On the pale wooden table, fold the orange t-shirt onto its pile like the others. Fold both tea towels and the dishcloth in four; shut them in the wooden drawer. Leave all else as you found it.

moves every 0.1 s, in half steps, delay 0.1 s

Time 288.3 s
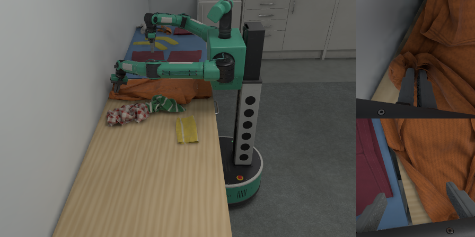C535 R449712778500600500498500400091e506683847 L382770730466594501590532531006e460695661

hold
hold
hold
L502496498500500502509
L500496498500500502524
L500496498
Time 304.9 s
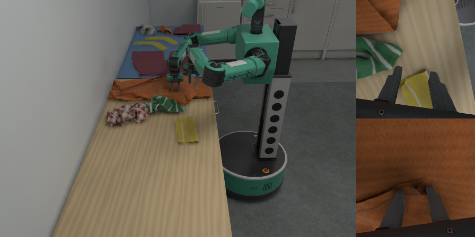C535 R487770730499600500600501510028e520710817 L516729678500600500585500448041e537668588

hold
R504500501500500500494
hold
R502500502
hold
R502502502500500500495
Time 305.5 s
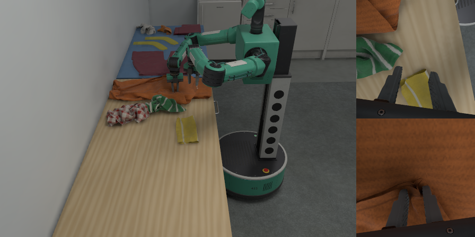C535 R487771730499600500600501510022e520710816 L516729678500600500585500448041e537668588

hold
R502500500
hold
R502500500500500500494
hold
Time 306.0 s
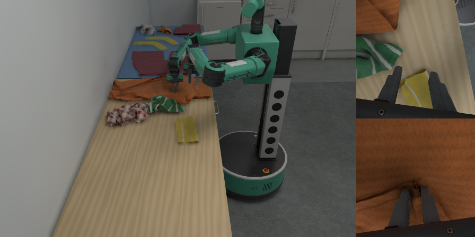C535 R487771730500600500600500510011e520710816 L516729678500600500585500448041e537668588

hold
hold
R502500502500500500497
R502502502500500500497
hold
R502500500
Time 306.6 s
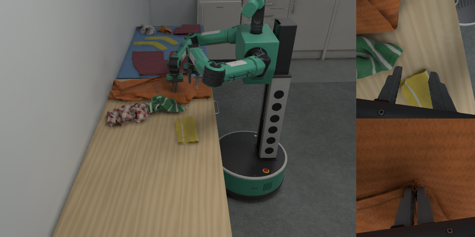C535 R487771730500600500600500510007e520710816 L516729678500600500585500448041e537668588

hold
hold
R502500500500500500495
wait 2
R502502502
hold
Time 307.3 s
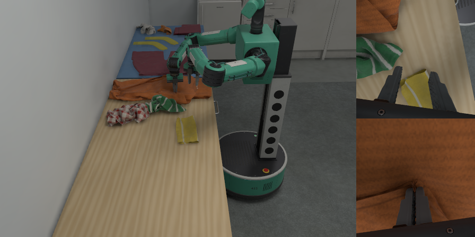C535 R487771730500600500600500510003e520710816 L516729678500600500585500448041e537668588

R502500502
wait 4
R502490502
R502480502
R499470504
R499460508
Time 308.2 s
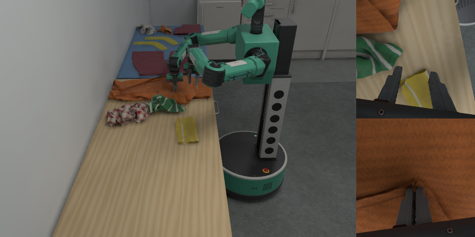C535 R487770730500600500600500510003e520710817 L516730678500600500585500448041e537668588

R498458514498498500500
R498460518500496500500
R497464522500494500500
R497466524500494502500
R499474522500496500500
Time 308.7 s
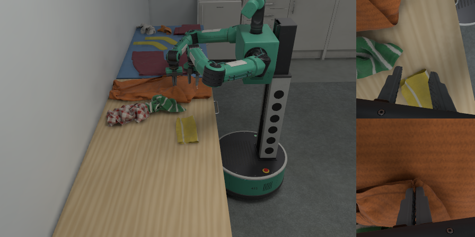C535 R486760734500600500599500512003e521705820 L516729678500600500585500448041e537668588

R500482514
R501490508500498500500
hold
hold
hold
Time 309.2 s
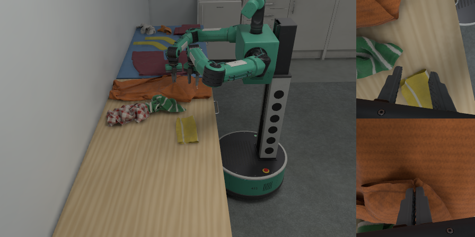C535 R485756737500600500599500515003e522703823 L516729678500600500585500448041e537668588

hold
R501498510500498500500
R499496522500496500500
R496494534500494500500
R495494542500492502500
R494494546500490502500e516492532
R494496546500490500500e515492528
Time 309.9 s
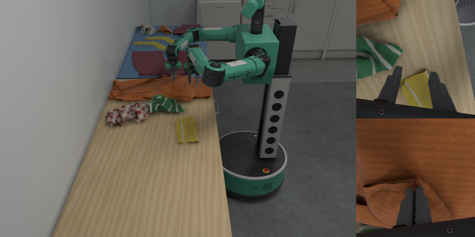C535 R484755743500600500598500519003e524702828 L516729678500600500585500448041e537668588

R494500544502490500500e513494524 L502498500
R494506544502488500500e516498528
R495514540500488500500
R495522538500492500500
R496528534500492500500
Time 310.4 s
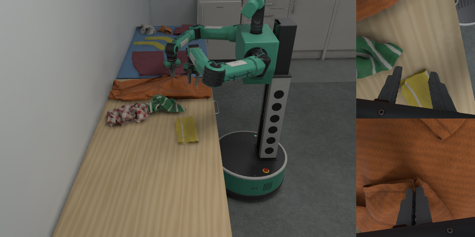C535 R482756755500600500596500529003e529701836 L516729678500600500585500448041e537668588

R496530530500492500500
R497526522500494500500
R498516514500496500500
R499506508
R502500502
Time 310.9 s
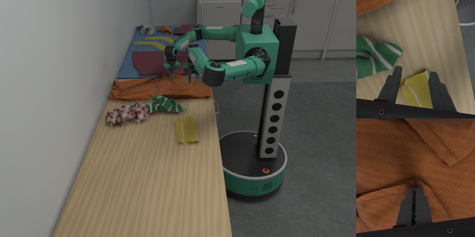C535 R481764762500600500594500534003e532704840 L516729678500600500585500448041e537668588

hold
hold
hold
R502502500500498500513
R502508500500498500529
R500510500
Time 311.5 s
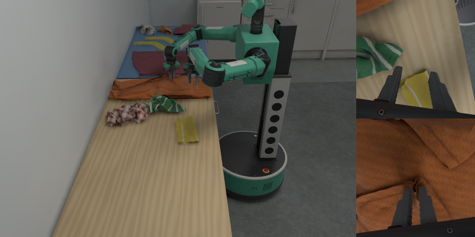C535 R481764762500600500594500535022e532704840 L516729678500600500585500448041e537668588

R500510500
hold
hold
hold
R504488501500502502500
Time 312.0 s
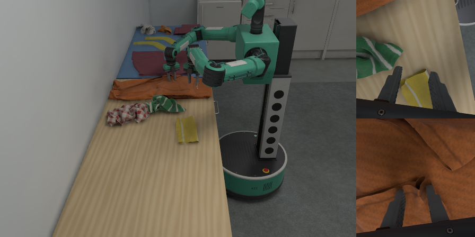C535 R481766762500600500594500535032e532705839 L516729678500600500585500448041e537668588

R504476501500504502500
R505462505500508500500
R507456509500512500500
R512466518500518500500
R515480528500522500500
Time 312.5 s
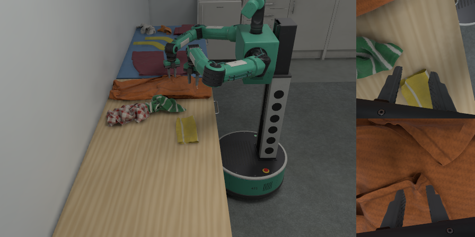C535 R482758763499600500596501528032e533703841 L516729678500600500585500448041e537668588

R515492538500524500500
R517500542500522500500e526496532
R518506545500520500500e528496532
R516508544500520500500
R513514536500520500500
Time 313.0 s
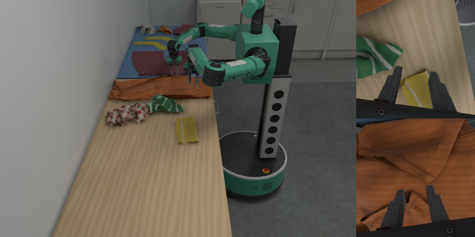C535 R486758774499600500600501508032e539701849 L516729678500600500585500448041e537668588

R511518526500518500500
R508518513
R505518505500504500500
hold
R502502500
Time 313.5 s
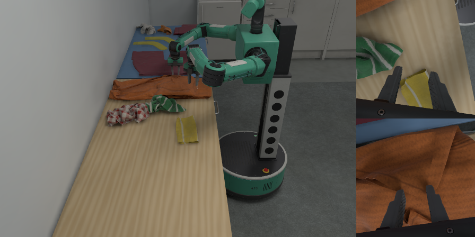C535 R488763779499600500600501497032e544703853 L516729678500600500585500448041e537668588

hold
hold
R504516499500500498500
R506532499
R506526499
R504508499500498500497
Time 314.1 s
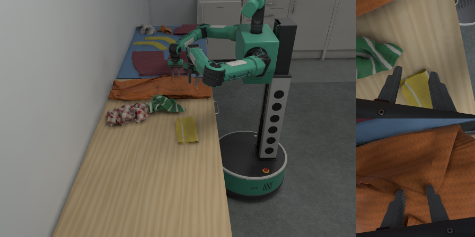C535 R488767779500600500600500497032e544705853 L516729678500600500585500448041e537668588

R504500499500498500496
R502498500
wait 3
R502502500
R502510500500500500503
R502516500
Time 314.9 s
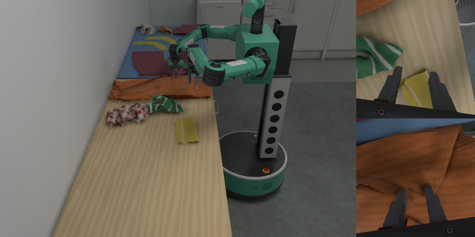C535 R488768779500600500600500498028e544705853 L516729678500600500585500448041e537668588

R502516498500500500497
R502506498
R502498500
hold
R502500500
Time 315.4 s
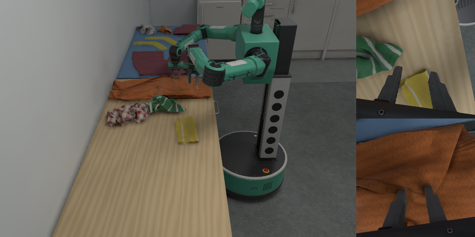C535 R489770778500600500600500498028e544707853 L516729678500600500585500448041e537668588

hold
R502500500500500500503
hold
hold
R502500500500500500497
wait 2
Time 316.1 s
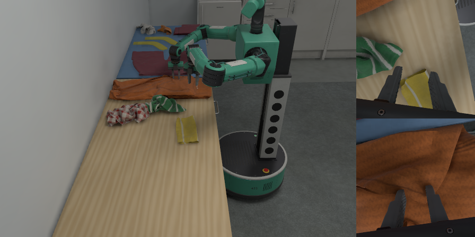C535 R489771779501600500600499498028e544707853 L516729678500600500585500448041e537668588

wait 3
R502500498500500500503
hold
R502500500
R502500500500500500497
hold
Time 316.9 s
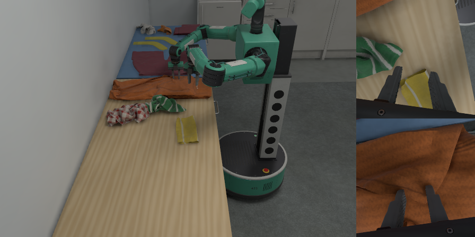C535 R489771779501600500600499498031e544707852 L516729678500600500585500448041e537668588

hold
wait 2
R502500500500500500497
hold
R500500500500500500494
hold
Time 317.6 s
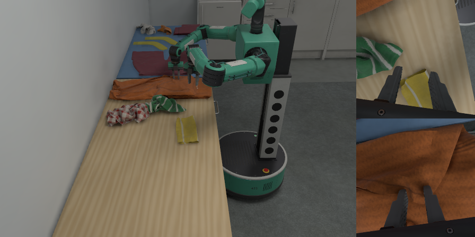C535 R489771778501600500600499498025e544707852 L516729678500600500585500448041e537668588

R502500500
hold
R502500500500500502496
hold
R502502498
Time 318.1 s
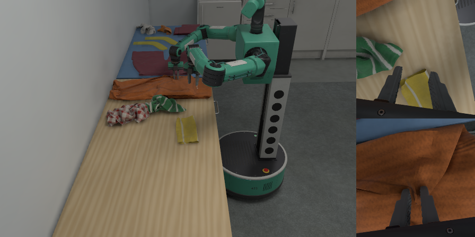C535 R489771779500600500600500498015e544707853 L516729678500600500585500448041e537668588

hold
R502500500500500500495
hold
hold
hold
R502502500500500500497
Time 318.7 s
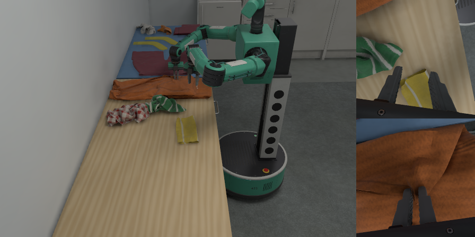C535 R489771779500600500600500498010e544707853 L516729678500600500585500448041e537668588

hold
hold
hold
R500500498500500500495
hold
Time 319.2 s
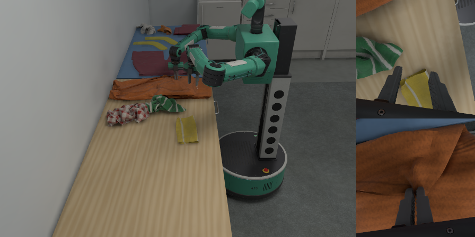C535 R489772779500600500600500498003e544707853 L516729678500600500585500448041e537668588

R502500500
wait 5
R502502500
hold
R502500500
hold
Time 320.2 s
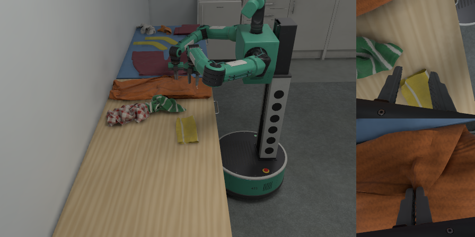C535 R489772779501600500600499498003e544707853 L516729678500600500585500448041e537668588

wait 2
R500488498
R501474496502502500500
R501458494
R501448492
R500446486500502502500
